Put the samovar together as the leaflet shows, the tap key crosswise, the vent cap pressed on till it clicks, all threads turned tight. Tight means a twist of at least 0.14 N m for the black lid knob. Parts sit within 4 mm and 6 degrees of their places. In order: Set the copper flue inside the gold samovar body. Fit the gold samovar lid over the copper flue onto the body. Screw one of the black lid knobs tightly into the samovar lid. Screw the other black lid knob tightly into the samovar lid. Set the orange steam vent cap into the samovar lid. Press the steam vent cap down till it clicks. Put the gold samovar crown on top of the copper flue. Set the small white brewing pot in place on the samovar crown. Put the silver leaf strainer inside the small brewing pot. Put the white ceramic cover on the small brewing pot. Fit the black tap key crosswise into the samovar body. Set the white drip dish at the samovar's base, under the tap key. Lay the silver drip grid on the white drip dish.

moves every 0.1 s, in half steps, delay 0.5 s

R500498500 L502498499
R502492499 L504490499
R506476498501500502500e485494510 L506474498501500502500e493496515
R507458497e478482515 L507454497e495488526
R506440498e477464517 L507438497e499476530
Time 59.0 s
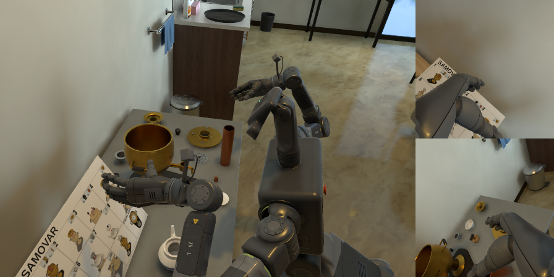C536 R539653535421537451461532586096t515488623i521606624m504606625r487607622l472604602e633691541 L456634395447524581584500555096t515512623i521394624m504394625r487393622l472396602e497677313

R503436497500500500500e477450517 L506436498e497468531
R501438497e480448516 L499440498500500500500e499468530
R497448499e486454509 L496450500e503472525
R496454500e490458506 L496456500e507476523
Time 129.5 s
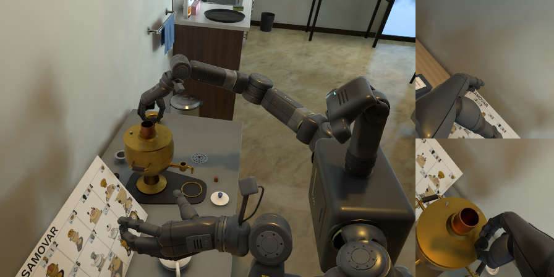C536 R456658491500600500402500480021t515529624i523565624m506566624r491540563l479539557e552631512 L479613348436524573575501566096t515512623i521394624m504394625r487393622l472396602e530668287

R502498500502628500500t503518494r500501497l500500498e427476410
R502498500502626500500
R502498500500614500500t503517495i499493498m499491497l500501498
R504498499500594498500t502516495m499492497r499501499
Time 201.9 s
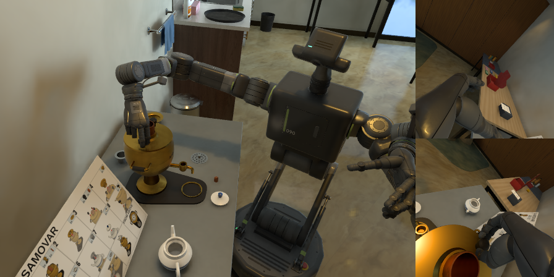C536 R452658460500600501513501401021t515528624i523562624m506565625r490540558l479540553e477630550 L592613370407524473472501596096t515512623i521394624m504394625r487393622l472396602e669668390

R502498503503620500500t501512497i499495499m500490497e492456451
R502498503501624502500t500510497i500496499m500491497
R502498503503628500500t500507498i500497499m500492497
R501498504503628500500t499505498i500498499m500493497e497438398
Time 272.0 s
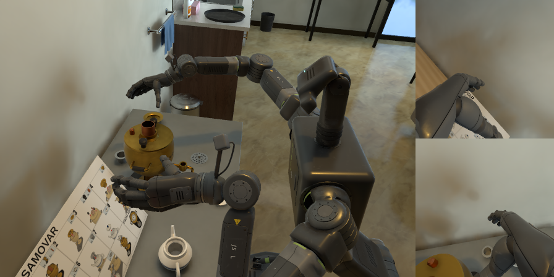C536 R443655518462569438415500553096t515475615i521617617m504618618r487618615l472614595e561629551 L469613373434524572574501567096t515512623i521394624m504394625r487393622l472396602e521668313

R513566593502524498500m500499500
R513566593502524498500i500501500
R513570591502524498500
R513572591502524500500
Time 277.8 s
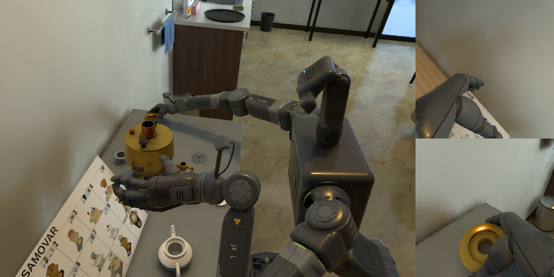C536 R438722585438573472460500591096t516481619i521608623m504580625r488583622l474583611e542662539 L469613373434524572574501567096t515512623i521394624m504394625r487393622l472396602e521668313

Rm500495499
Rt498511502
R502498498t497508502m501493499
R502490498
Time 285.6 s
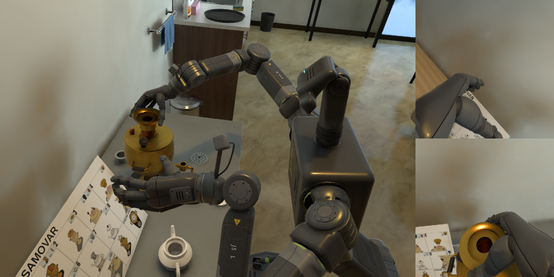C536 R453648475472574438410503544089t516489622i521605624m504580626r488587622l473588609e551615542 L469613373434524572574501567096t515512623i521394624m504394625r487393622l472396602e521668313

Rt499500500i500499500m500501500
Rt499500500i499500500m500501500r500502500l500501500
Rt499499499i499503499m500503500r500503500l500502499
Rt499499499i499501499m500503500r500504500l500502499
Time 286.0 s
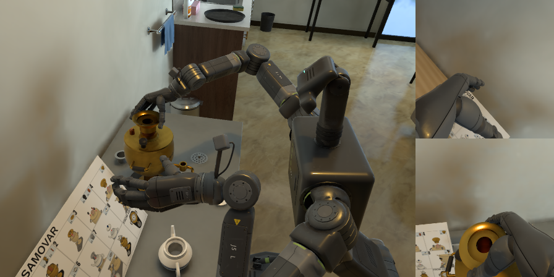C536 R453650475472574438410503544089t516489622i521605624m504580626r488587622l473588609e551615542 L469613373434524572574501567096t515512623i521394624m504394625r487393622l472396602e521668313

Rt499496497i499507496m500507500r500507500l500507497
Rt501487493i499512491m500517499r500514500l499515493
Rt500482488i499517486m500523498r500522495l499523487
Rt498488492i500513489m500524495r500518495
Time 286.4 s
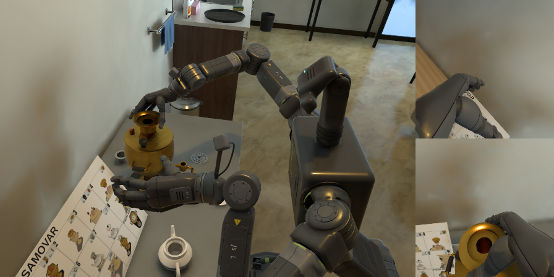C536 R453650475472574438410503544094t516486622i522609623m504582626r488588622l473590609e551615542 L469613373434524572574501567096t515512623i521394624m504394625r487393622l472396602e521668313

Rt498497498i500502498m500518494r500513494
Rt499504503i500496504m500512495r500507496
Ri500493506m500506497r500504498
Rt499503501i500494504
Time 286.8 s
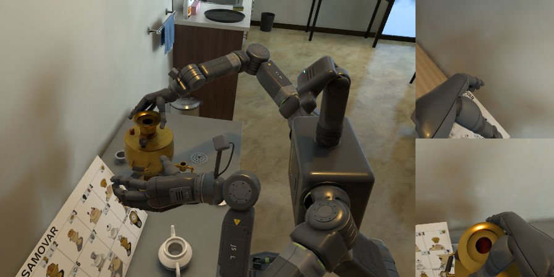C536 R453651475472574438410503544096t516477617i521617619m504594626r488600622l473596607e551615542 L469613373434524572574501567096t515512623i521394624m504394625r487393622l472396602e521668313

Rt500503501l499504497
Rt500504502
Rt503504503
Rt502502502l499504497
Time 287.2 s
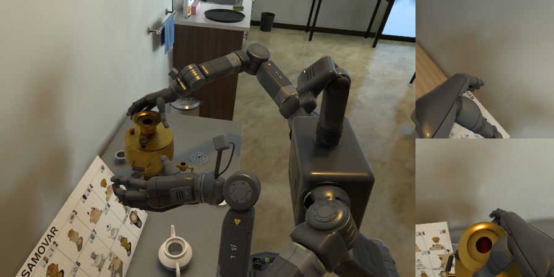C536 R453650475472574438410503544096t515471614i521622614m504616620r488616615l473609599e551615542 L469613373434524572574501567096t515512623i521394624m504394625r487393622l472396602e521668313

R502496502t500501501
R506488507
R509478516
R514462530
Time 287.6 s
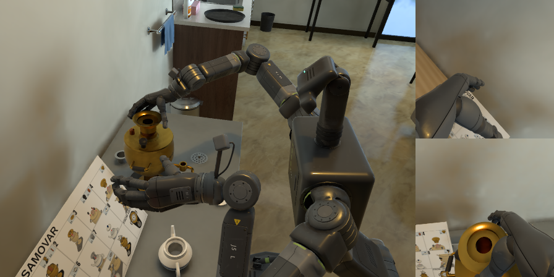C536 R453650475472574438410503544096t515475616i521617617m504618619r488618615l473611598e551615542 L469613373434524572574501567096t515512623i521394624m504394625r487393622l472396602e521668313

R520450539
R524438548
R525436550
R517456535
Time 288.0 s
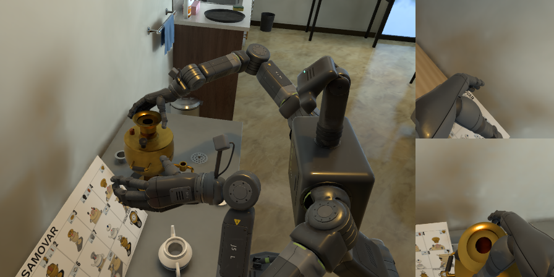C536 R453649476472574438410503544096t515477617i521617617m504618619r488618615l472614595e552615543 L469613373434524572574501567096t515512623i521394624m504394625r487393622l472396602e521668313

R509478514
hold
hold
hold
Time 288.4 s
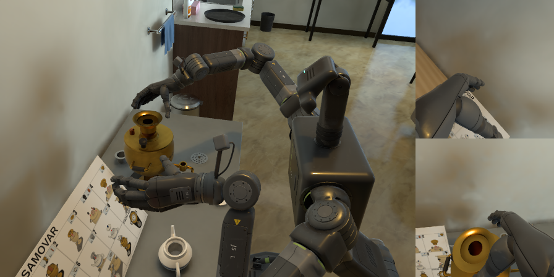C536 R457640483472574438410503544096t515477617i521617617m504618619r488618615l472614595e558615546 L469613373434524572574501567096t515512623i521394624m504394625r487393622l472396602e521668313

hold
R502496500 L504496499
R504484499e491518504 L506484499e491500518
R506464499e480534504 L506464499500500502500e489492537
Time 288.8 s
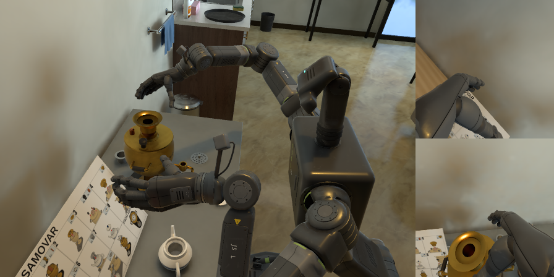C536 R458636486472574438410503544096t515477617i521617617m504618619r488618615l472614595e560615547 L469613373434524572574501567096t515512623i521394624m504394625r487393622l472396602e521668313

R506446501500500502500e474538501 L506448501e488482551
R504444501e472530493 L504444501e490474553
R500450500e471526488 L502450502e493476555
R498462498e470528482 L498462498e497486554
R496482501500500498500e472540481 L496484499500500498500e496502552
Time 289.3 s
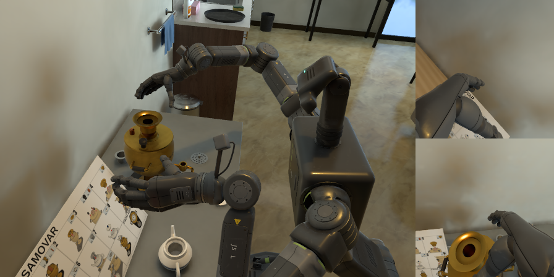C536 R458635486472574438410503544096t515477617i521617617m504618619r488618615l472614595e558618547 L470611373434524572574501567096t515512623i521394624m504394625r487393622l472396602e520667316

R498498500e479538486 L496498499e495510536
hold
hold
hold
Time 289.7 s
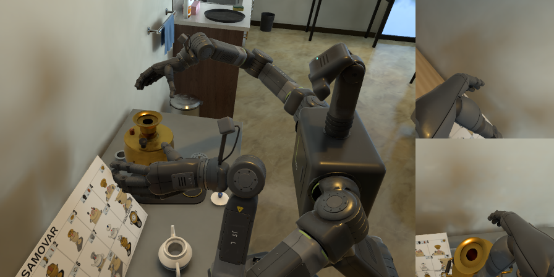C536 R459625486472574439410502544096t515477617i521617617m504618619r488618615l472614595e553623545 L470601373434523572574501567096t515512623i521394624m504394625r487393622l472396602e518663326

hold
Ri500499501
Rt500501501i499497502m500489502r500495502
Rt500505503i497494504m500458497r500466503l501485509 L502498500
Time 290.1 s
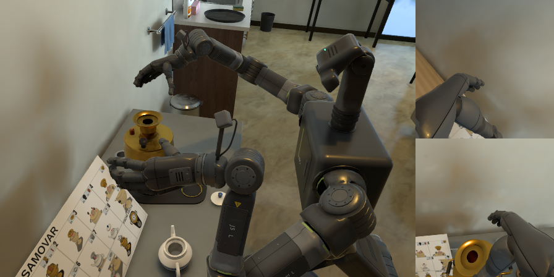C536 R458624487473574439410504544096t515477617i521617617m504618619r488618615l472614595e550628544 L469601373435524572574500567096t515512623i521394624m504394625r487393622l472396602e518664331

Rt500509505i495491505m501435475r501432483l504450509
Rt500510505i496491505m502441455r502432458l507428484
Rr502458450l505443459
Rm500490480r501488467l503474457
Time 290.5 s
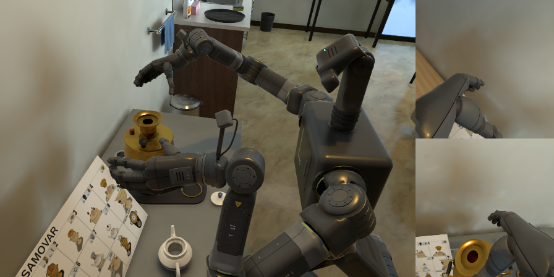C536 R458624487472574439410503544096t515477617i521617617m504617619r488618615l472614595e550628544 L469600373434524572574501567096t515512623i521394624m504394625r487393622l472396602e518664331

Rm501498493r501498490
Rr500500498l501500496
R510502490r500500497l501500497
R528510468t500505502i499495502m500500498
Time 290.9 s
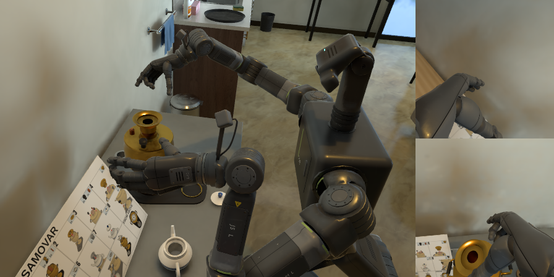C536 R458624487473574439410503544077t515486622i517608623m505548588r489545589l477551595e550628544 L469601373434524572574501567096t515512623i521394624m504394625r487393622l472396602e518664331

R549520441500502500500t500501500i499499500m500500499r500500498
R561526420498504500500t500502501i500498501
R565530407498504502500i500501500m500500501
R561532400498504502500
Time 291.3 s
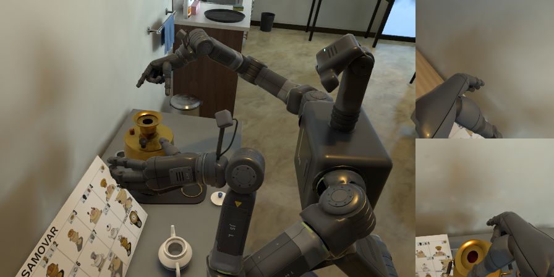C536 R458624487472574439410503544072t515488623i516605624m506544575r490540569l479539562e550628544 L469601373434524572574501567096t515512623i521394624m504394625r487393622l472396602e518664331

R556536395500504502500
R548540396500504500500
R544548395500504500500e446508456
R540554398500504500500
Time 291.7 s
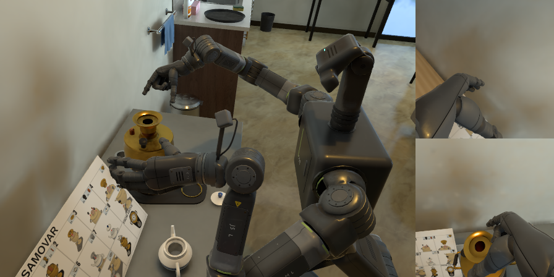C536 R467628475471573439411503546068t515490624i515603624m506544574r490540566l479539560e551630544 L469600373434524572574501567096t515512623i521394624m504394625r487393622l472396602e518664331

R537560401500504502500
R532566406498506502500
R529574410
R528580417498504500500e454542428
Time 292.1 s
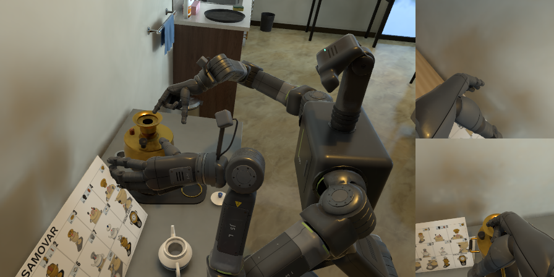C536 R476635456468573440413502548068t515491624i515603625m506544575r490540566l479539560e542632538 L469601373434524572574501567096t515512623i521394624m504394625r487393622l472396602e518664331

R527586421500504500500e460546426
R525590425500506502500e467552427
R524594430500506502500e473558428
R526596436498506502500e484562432
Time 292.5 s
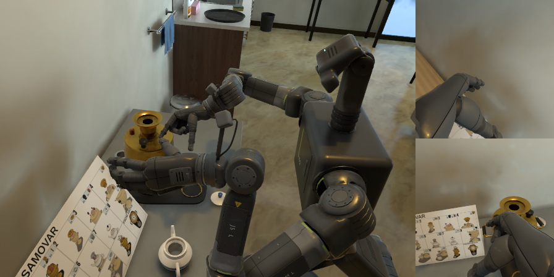C536 R482648437465572440414501551068t515491624i515603625m506544575r490540566l479539560e531637525 L469601373434524572574501567096t515512623i521394624m504394625r487393622l472396602e518664331

R526598439e493566434
R527602443500504502500e499566435
R526600446500506502500e504564438
R523594452e507558443
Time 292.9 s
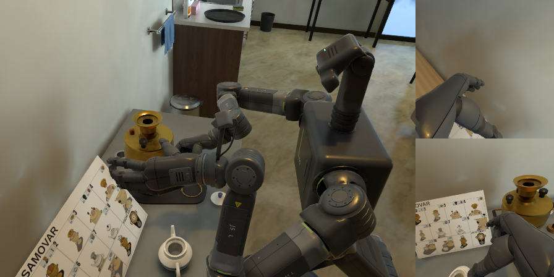C536 R487664422463572441416501554068t515491624i515603625m506544575r490540566l479539560e525647511 L469601373434524572574501567096t515512623i521394624m504394625r487393622l472396602e518664331

R519576463498504500500e510548457
R512546481
hold
hold
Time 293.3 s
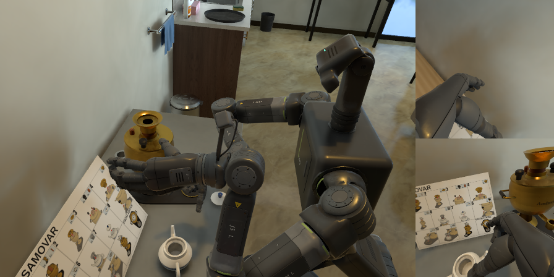C536 R491684410461572443418500557067t515491624i515603625m506544575r490540566l479539560e524659499 L469601373434524572574501567096t515512623i521394624m504394625r487393622l472396602e518664331

hold
hold
hold
hold
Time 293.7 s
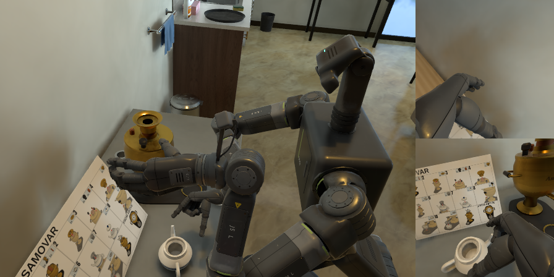C536 R494697404459571443419500559067t515491624i515603625m506544575r490540566l479539560e525666493 L469601373434524572574500567096t515512623i521394624m504394625r487393622l472396602e518664331

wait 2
R489518488
R476536474e515536474
R470548463e519544465
R474544464500502500500e515534464
R480536471e506516468
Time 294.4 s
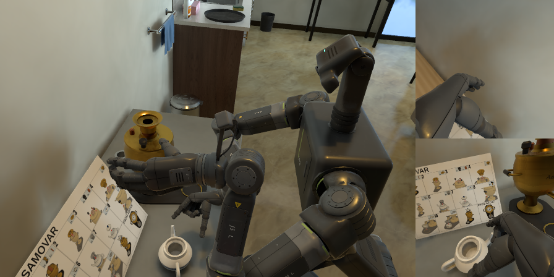C536 R494697404459571443419500559067t515491624i515603625m506544575r490540566l479539560e525666494 L469601373434524572574501567096t515512623i521394624m504394625r487393622l472396602e518664331

R485530477t500504501i500497501
R489522484t500506501i500495501
R494514489
R497506496t500503500i500497500
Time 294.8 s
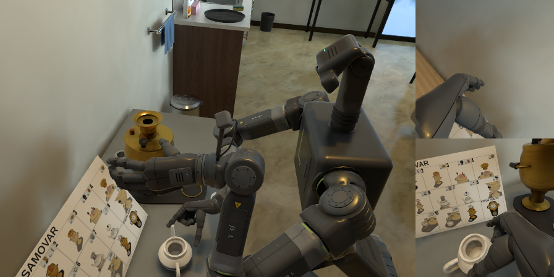C536 R489704398459571443419500559067t515491624i515603625m506544575r490540566l479539560e528672488 L469601373434524572574500567096t515512623i521394624m504394625r487393622l472396602e518664331

Rt500506501i500495501m500500499r500500499
Rt500500499i500500499r500501500
R502498500t500504501i500495501r500500499l500500499
Rt500512501i500487501m500500497r500500497l500500498
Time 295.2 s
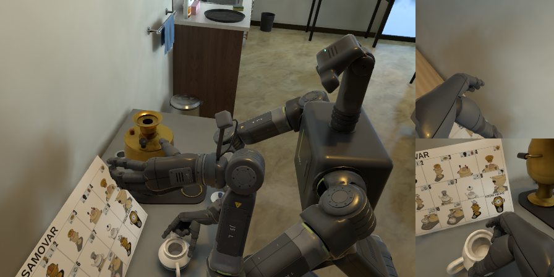C536 R486709394459571444419500559060t515496625i515598626m506544575r490540566l479539560e528674484 L469601373434524572574501567096t515512623i521394624m504394625r487393622l472396602e518664331

Rt500502500i500498500m500500501r500500501l500500501
Rt500499499i500504499m500500501r500500501l500500501
Rt500500499i500499500m500500501l500500501
Rt500515500i501484500m500500497r500500497l501500498
Rt501527499i502471499
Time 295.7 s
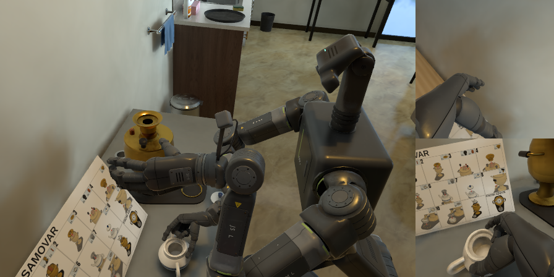C536 R486710394459571444419500559051t515502626i515591627m506544573r490540565l479539559e528674484 L469601373434524572574501567096t515512623i521394624m504394625r487393622l472396602e518664331

Rt500500499i500503500m500500501r500500501l501500500
Rt500510500i500492500m500500501r500501500l500501500
Rt501522498i501480499m500500498r500501498l500501498
Rt501527498i501473498r500500497
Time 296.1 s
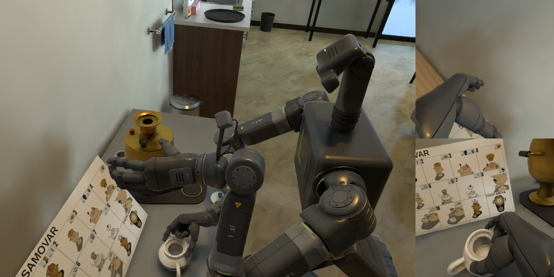C536 R486710394459571444419500559047t515505625i515589627m506544573r490540565l479539559e528674484 L469601373434524572574501567096t515512623i521394624m504394625r487393622l472396602e518664331

Rr500500497
Rt502529497i502473497m500500497r500500497l501500498
R501490504l501501498
R501478504m500500497r500500497l500501498
R500458502m500500497l500500498
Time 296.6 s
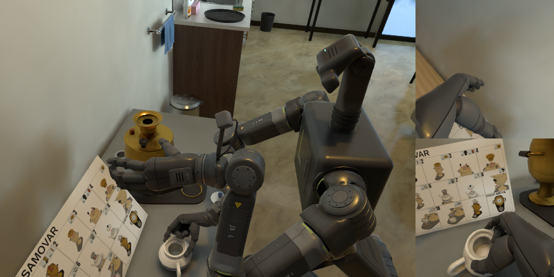C536 R486710394459571444419500559045t515506625i515588626m506544571r490541563l479540557e528674484 L469601373434524572574501567096t515512623i521394624m504394625r487393622l472396602e518664331

R502444500t503528496r500501497l500500498e484476499
R502430500m501500497l500501498e479468498
R502430502e481468498
R502450502
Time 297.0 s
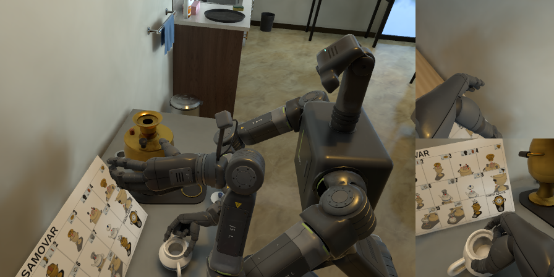C536 R486709394459572444419500559044t515507625i515588626m506544567r490541560l479541554e528673484 L469601373434524572574500567096t515512623i521394624m504394625r487393622l472396602e518664331

R504476501m500501499r499501499l500500499
R502492502
hold
hold
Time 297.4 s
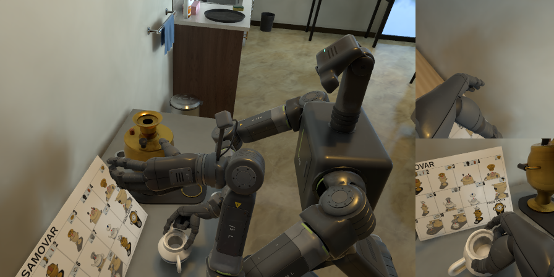C536 R486697394458571444420500559044t515507625i515588626m507544564r490541557l478542552e525669484 L469601373434524572574500567096t515512623i521394624m504394625r487393622l472396602e518664331

R509484502500484500500
R515472501500468500500
R519462502500458500500e493466557
R521462502498458500500e493462557
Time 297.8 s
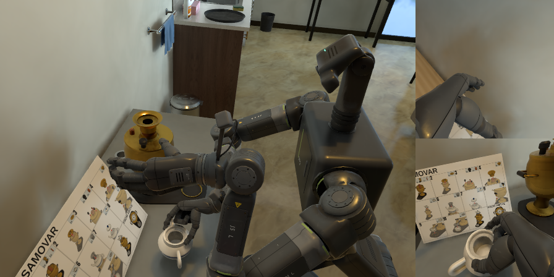C536 R486695394459571444419500559044t515507625i515588626m507545563r490542556l478542551e525668484 L469601373434524572574501567096t515512623i521394624m504394625r487393622l472396602e518664331

R523460501498458502500
R523462501500458500500
R520460500500458500500
R520460500500458500500e497456546
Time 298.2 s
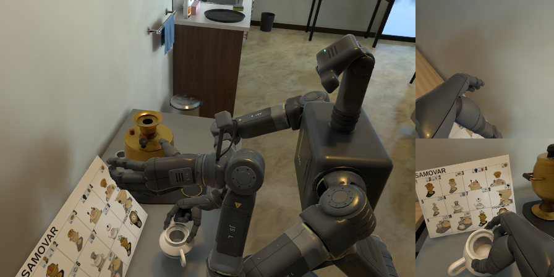C536 R488691394468572438411500546044t515508624i515588626m507545563r490542556l478542551e524665490 L469601373434524572574501567096t515512623i521394624m504394625r487393622l472396602e518664331

R520460500498458500500e499452543
R520462500500458500500e498450539
R520462500500458500500e499448535
R520462500500458500500e498446529
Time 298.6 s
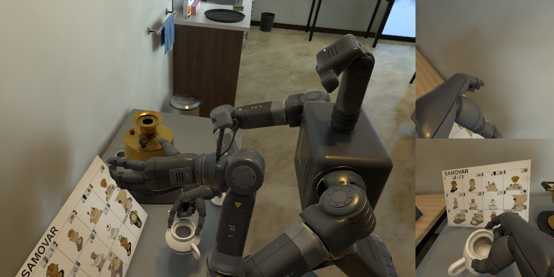C536 R493685393486572432402500520044t515508624i515588626m507545563r490542556l478542551e523658499 L469601373434524572574501567096t515512623i521394624m504394625r487393622l472396602e518664331

R520462500500458500500e499440525
R520462498500456500500t504527497i501472497r500501500e498436519
R520460498498458500500e497430513
R522462498498458500500e495428507
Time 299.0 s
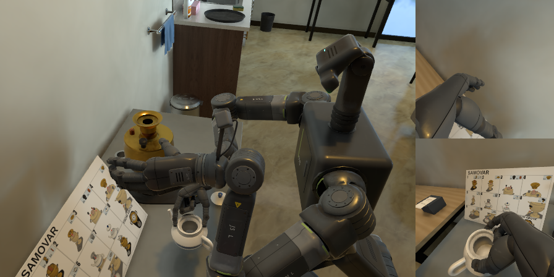C536 R497678392506572430400500492044t515508624i515588626m507545563r490542556l478542551e523648507 L469601373434524572574501567096t515512623i521394624m504394625r487393622l472396602e518664331

R522460498500458500500e496430501
R520462498500460500500e497440495
R514472497500474500500e499464494
Re500486498
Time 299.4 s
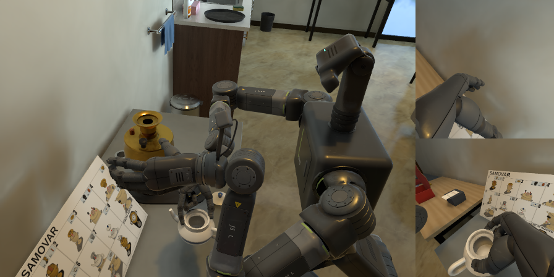C536 R501671392525572435406500465044t516507625i514588626m507545563r490543556l478542551e522637511 L469601373434524572574501567096t515512623i521394624m504394625r487393622l472396602e518664331

Rt501528497
hold
hold
hold
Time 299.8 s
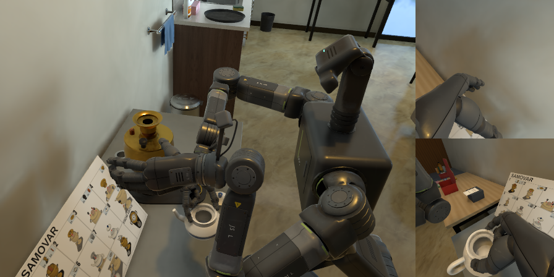C536 R505665391539571442417500444044t517507625i514588626m507545563r490543556l478542551e522626510 L469601373434524572574500567096t515512623i521394624m504394625r487393622l472396602e518664331

hold
R505498503
hold
Rt501528496i504472497
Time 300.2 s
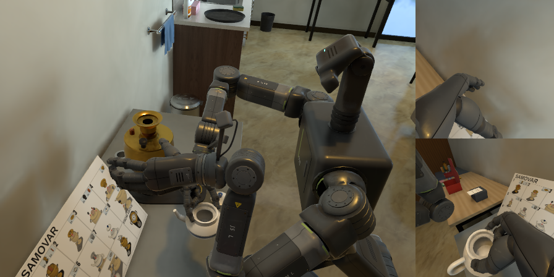C536 R505665391540572443418500443044t516507625i514588626m507545563r490543556l478542551e522625510 L469601373434524572574501567096t515512623i521394624m504394625r487393622l472396602e518664331

R502496502
hold
hold
B501497500
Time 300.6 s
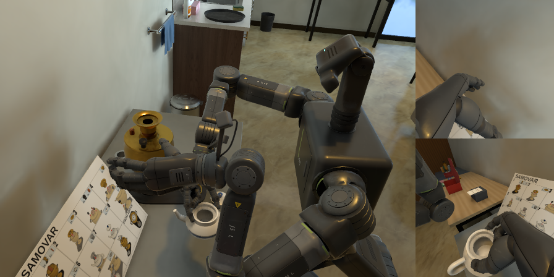C536 R505665391540572443418500443044t516507625i514588626m507545563r490543556l478542551e522626510 L469601373434524572574501567096t515512623i521394624m504394625r487393622l472396602e518664331

B502488500
B504475500
B507462500
Rt504527497i501472497 B509450500
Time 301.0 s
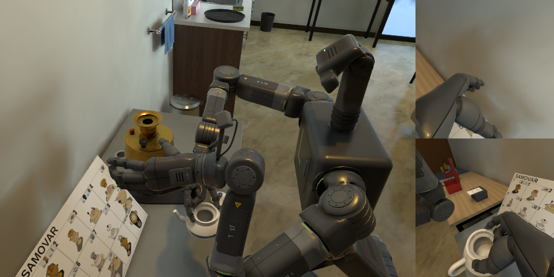C536 R505665391540572443418500443044t514507625i516588626m507545563r490543556l478542551e522625510 L469601373434524572574501567096t515512623i521394624m504394625r487393622l472396602e518664331

B511441500
B511437500
B512435500
B512436501
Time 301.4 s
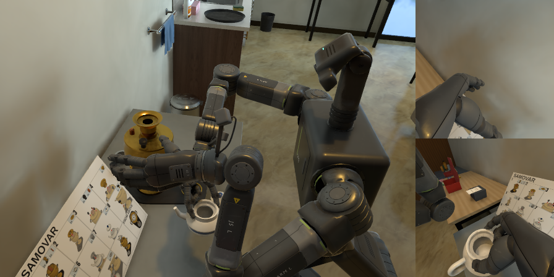C536 R505665399540572443418500443044t514507624i516588626m507545563r490543556l478542551e522626520 L469601381434523572574500567096t515512623i521394624m504394625r487393622l472396602e517664340

B511440501
B510445500
B508455500
B506467500
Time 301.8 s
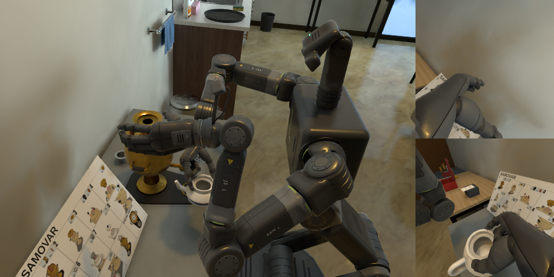C536 R503665427540571443418500443044t515507625i515588626m507545563r490543556l478542551e520626545 L467601408435524572574501567096t515512623i521394624m504394625r487393622l472396602e515664366

B503480500
hold
hold
hold
